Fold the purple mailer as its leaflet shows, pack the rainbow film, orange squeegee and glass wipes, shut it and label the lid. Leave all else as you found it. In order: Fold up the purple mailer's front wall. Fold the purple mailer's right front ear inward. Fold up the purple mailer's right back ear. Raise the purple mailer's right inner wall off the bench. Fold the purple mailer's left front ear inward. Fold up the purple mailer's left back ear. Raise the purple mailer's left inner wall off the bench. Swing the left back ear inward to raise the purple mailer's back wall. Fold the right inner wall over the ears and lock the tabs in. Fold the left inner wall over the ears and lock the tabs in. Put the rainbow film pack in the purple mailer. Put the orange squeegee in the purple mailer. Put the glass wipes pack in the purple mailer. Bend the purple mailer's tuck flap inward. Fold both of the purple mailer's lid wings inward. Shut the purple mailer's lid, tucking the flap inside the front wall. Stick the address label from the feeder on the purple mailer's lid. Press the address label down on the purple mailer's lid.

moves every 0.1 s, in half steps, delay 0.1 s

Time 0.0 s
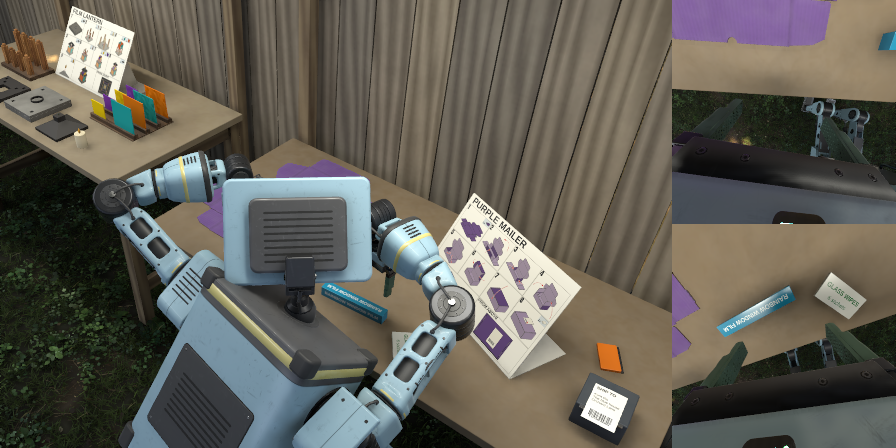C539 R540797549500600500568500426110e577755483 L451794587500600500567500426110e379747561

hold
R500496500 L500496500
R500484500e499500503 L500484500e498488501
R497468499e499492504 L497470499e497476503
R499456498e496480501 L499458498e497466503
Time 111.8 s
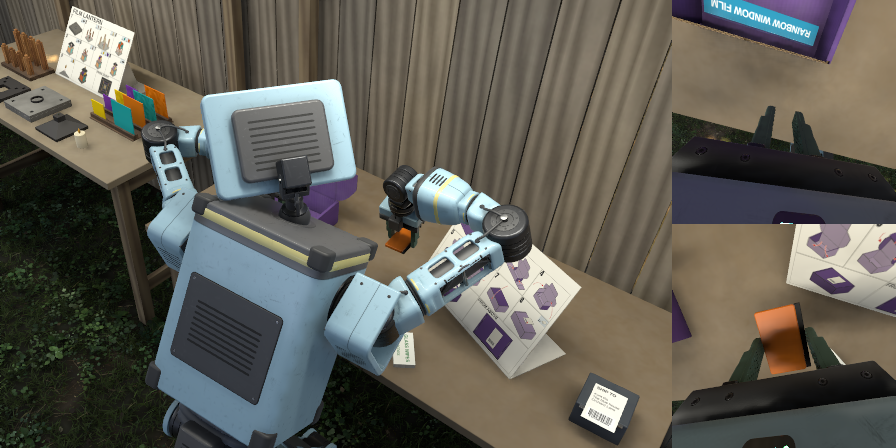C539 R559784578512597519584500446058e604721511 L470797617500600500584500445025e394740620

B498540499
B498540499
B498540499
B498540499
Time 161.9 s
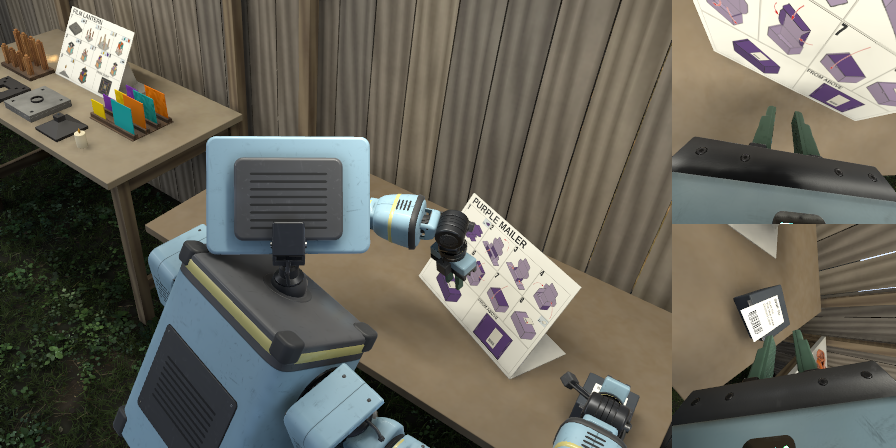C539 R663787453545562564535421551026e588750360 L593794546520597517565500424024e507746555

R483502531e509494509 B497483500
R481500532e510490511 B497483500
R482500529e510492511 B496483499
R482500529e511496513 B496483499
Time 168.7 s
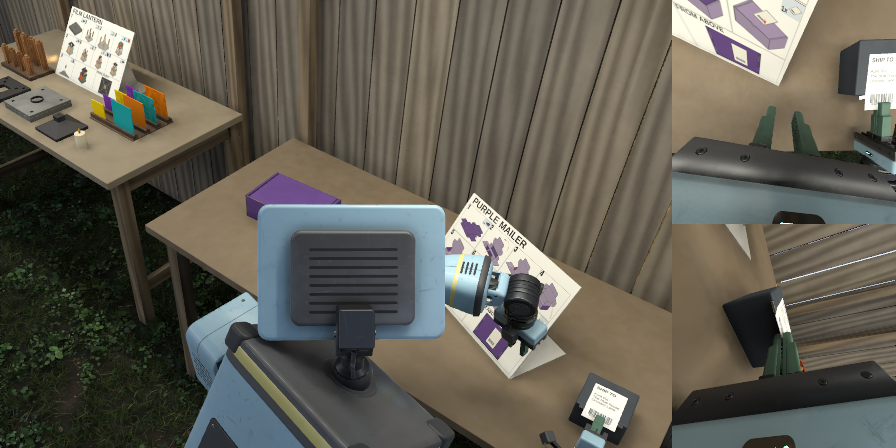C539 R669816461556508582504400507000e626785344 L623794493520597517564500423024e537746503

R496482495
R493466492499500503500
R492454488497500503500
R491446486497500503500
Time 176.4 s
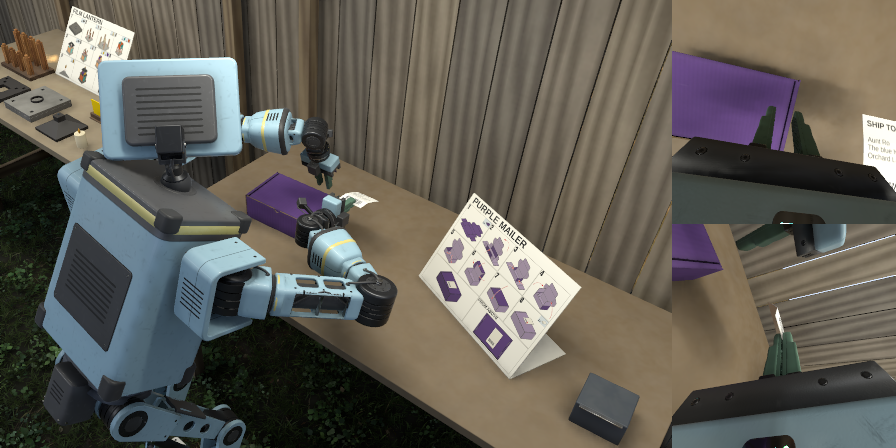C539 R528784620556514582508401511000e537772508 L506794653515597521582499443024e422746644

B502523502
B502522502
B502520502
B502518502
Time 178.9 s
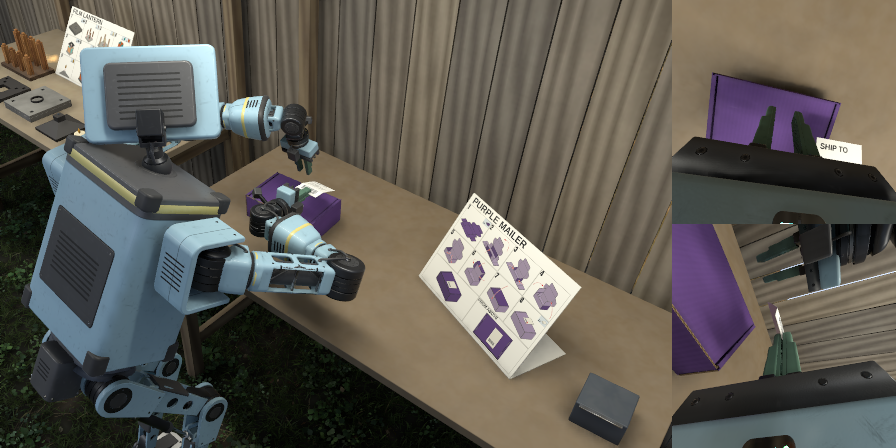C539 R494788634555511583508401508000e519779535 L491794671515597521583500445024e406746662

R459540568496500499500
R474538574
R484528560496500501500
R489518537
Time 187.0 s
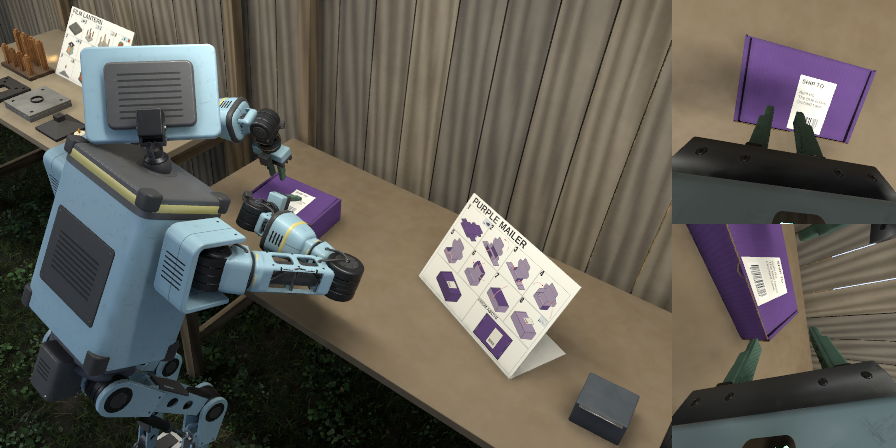C539 R487797623549547573526412539068e519779535 L472795661513597521583501445024e390749673

L576550506e561522461
R500500500 L561550505e547524465
L537552504e530528475
L520540504e515520487
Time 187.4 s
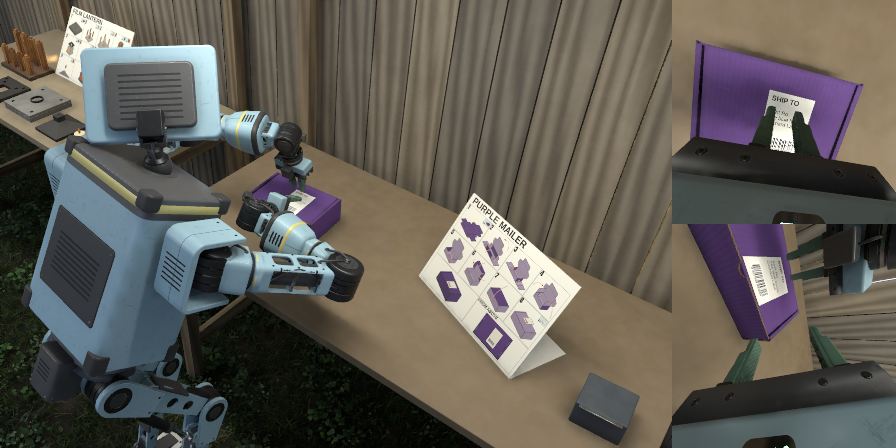C539 R487797623549547573526412539068e519780535 L487806663513597521583501445024e403753664

L507536502
L501524502
L501510502
L501508502
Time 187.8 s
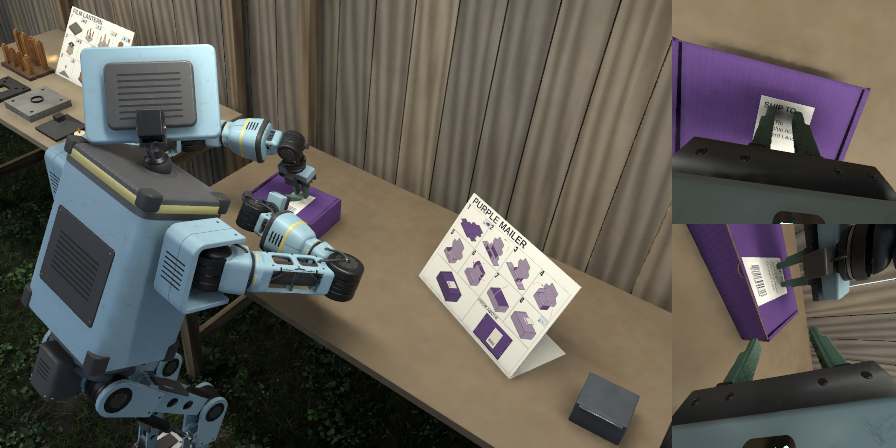C539 R487797623549547573526412539068e519780535 L489812663514597522583500445024e405757663

L504504507
L508502512
L509502516
L509504516
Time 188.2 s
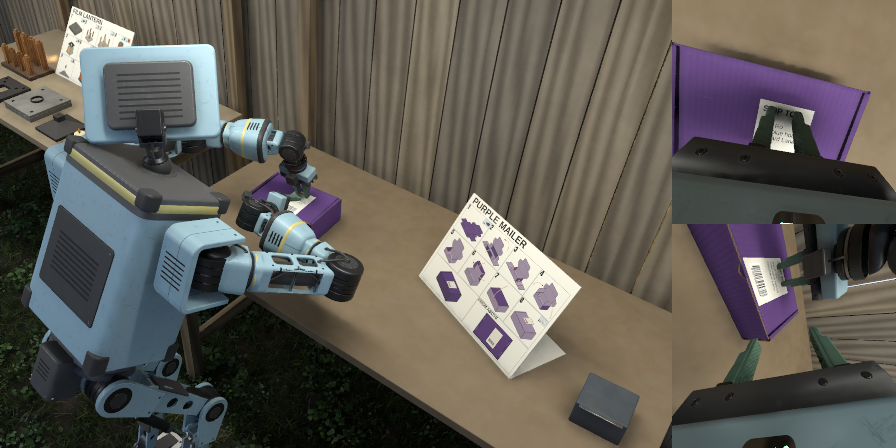C539 R487797623549547573526412539068e519780535 L490813665514597521583500445024e406758662

L509504514
L508504510
hold
hold
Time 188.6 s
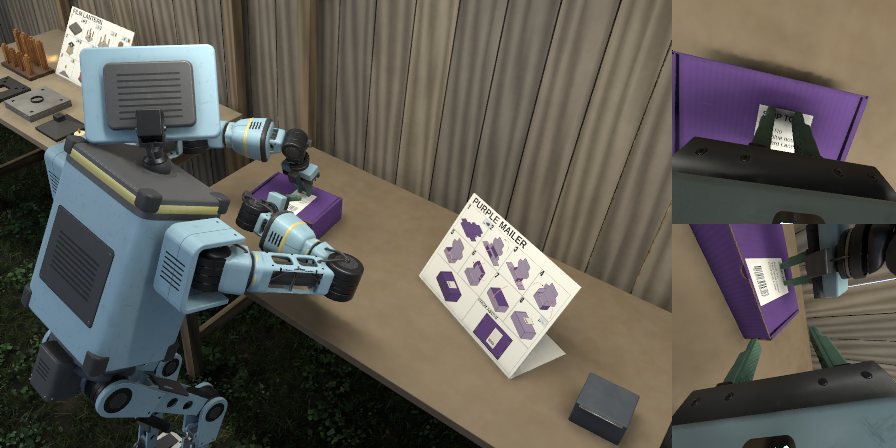C539 R487797623549547573526412539068e519780535 L491813667514597521583500445024e407758661

hold
R526498477500500500512 L492494490
R551494451 L483486474
R562490439e525472399 L472484453500498500500
R559490443e518468401 L463492439
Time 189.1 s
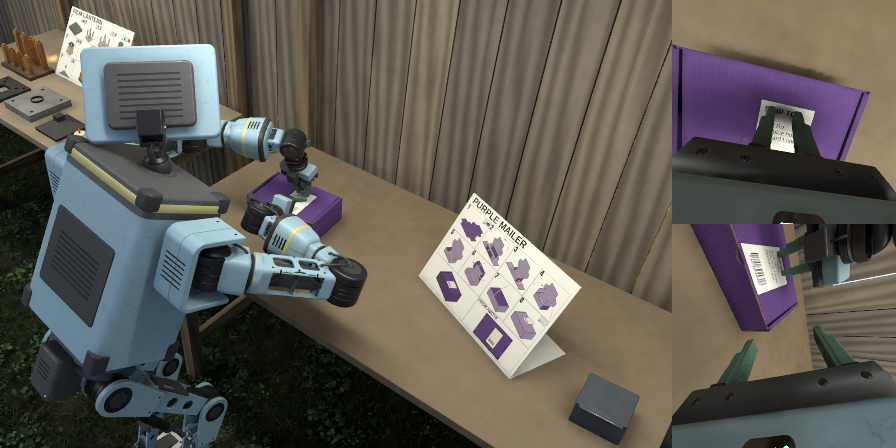C539 R492797618549547573526412539080e521778526 L490811665514597521583500445024e406757662

R545494458e510474421 L463502441500498500500
R531496473 L469512451
R516500486 L479518467
L487520479
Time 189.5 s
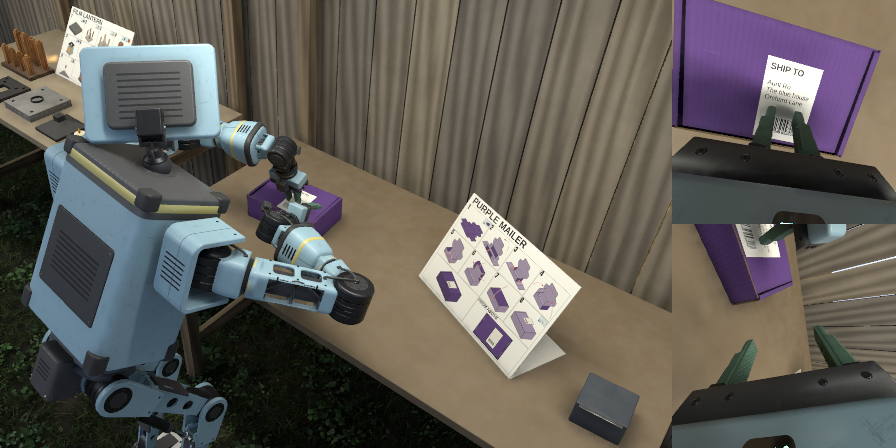C539 R502795609549547574526412539080e524772509 L482811652514597522584500446024e402757665

R500500500 L491512486
L492508488e497496503
L492508490
L496508493
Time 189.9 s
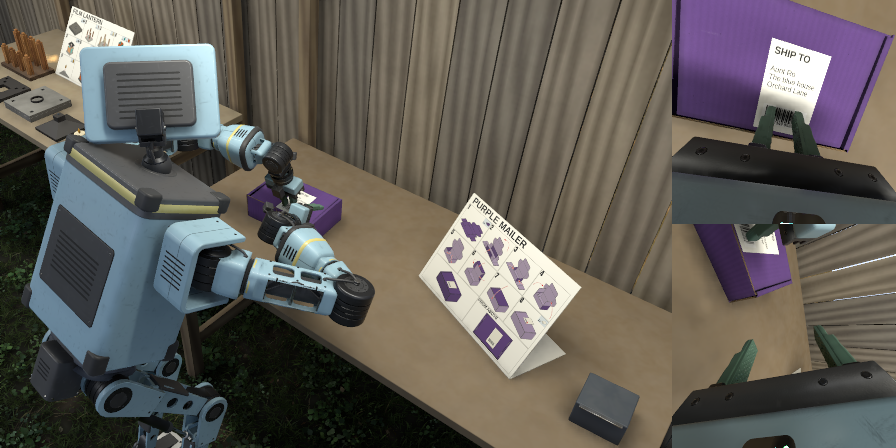C539 R503795608549547573526412539080e524772508 L480813649514596522584500446024e401758666

L496508495
hold
hold
L499494498
L497476499
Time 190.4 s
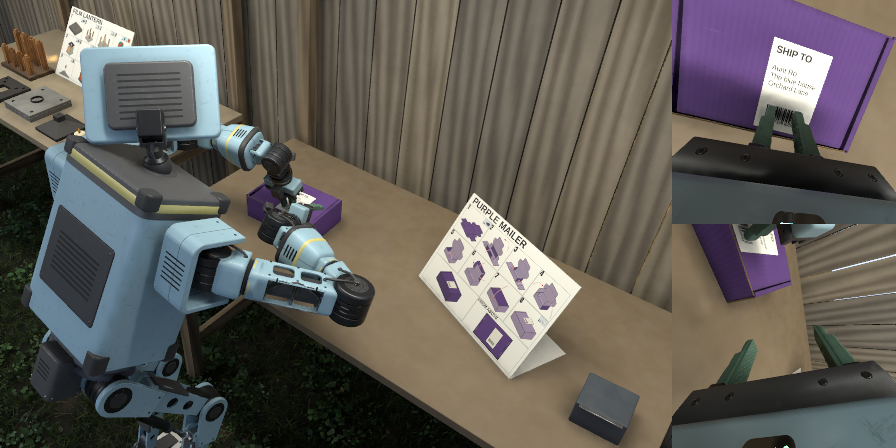C539 R503795608549547573526412539080e524773508 L479813648514596522584500446024e401758666

L492450503
L480436509498500501540
L460436518500500500540
L442444523500500500540
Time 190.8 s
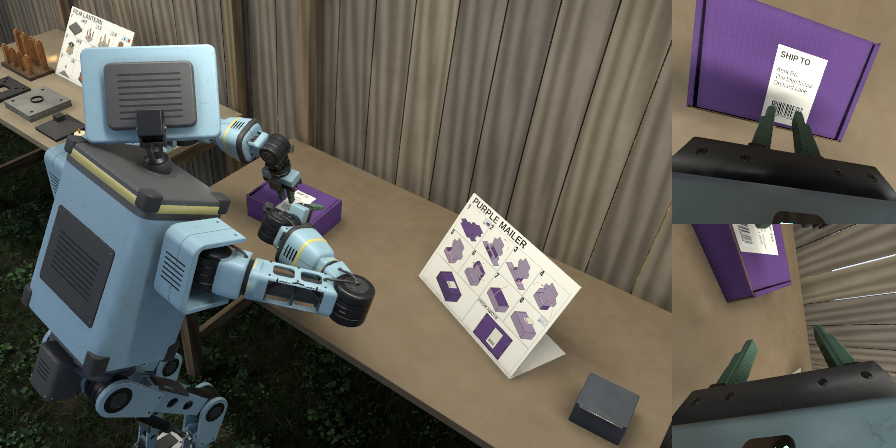C539 R503795608549547573526412539080e524773508 L477804649514597521584500446031e399754667

L433446526500500500535e441466532
L429448528
L429448528
L433452526
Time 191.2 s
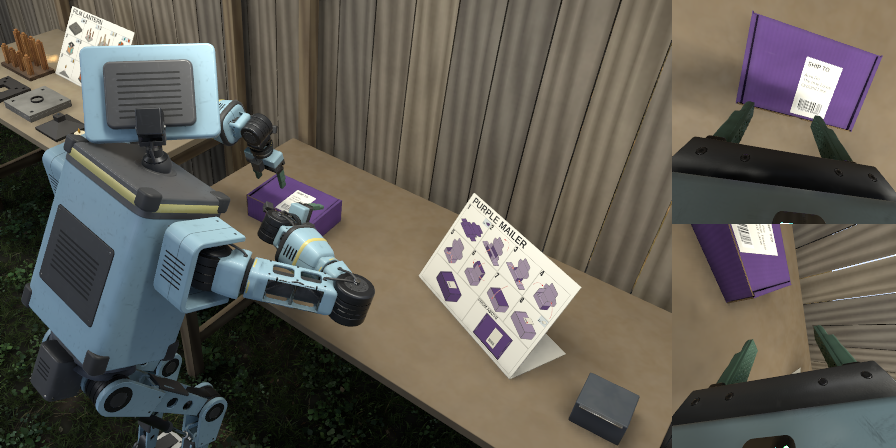C539 R503795608549547573526412539080e524772508 L463792654514597522584500446080e386747674

L448460521
L465474514
L483488506
hold
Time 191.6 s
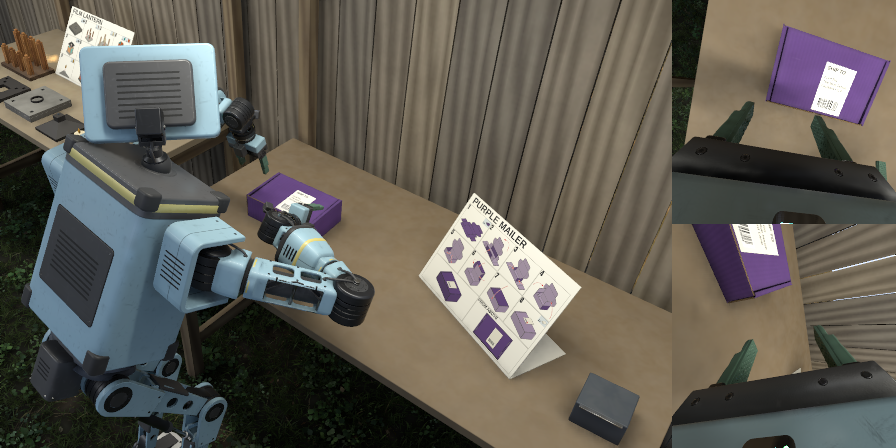C539 R503795608549547573526412539080e524772508 L451783659514597522584500446080e375744678

hold
hold
L500500500
hold
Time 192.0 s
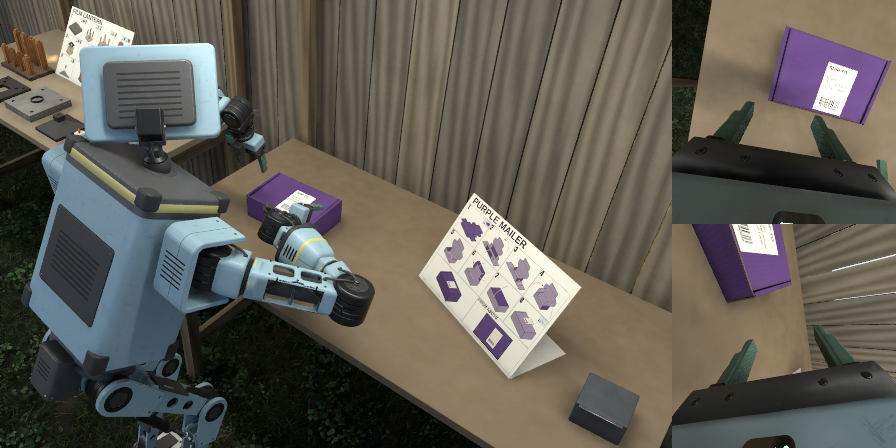C539 R503795608549547573526412539080e524772508 L451783659514597522584500446080e375744679

hold
hold
hold
hold
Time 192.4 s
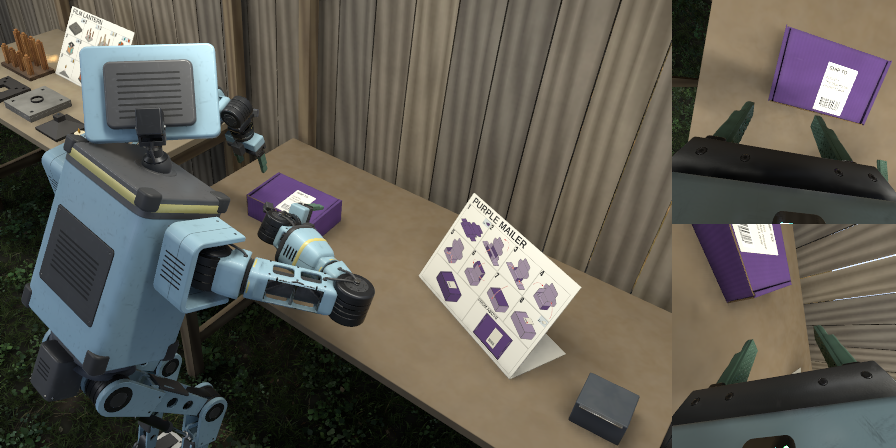C539 R503795608549547573526412539080e524772508 L451783659514597522584500446080e375744679

done
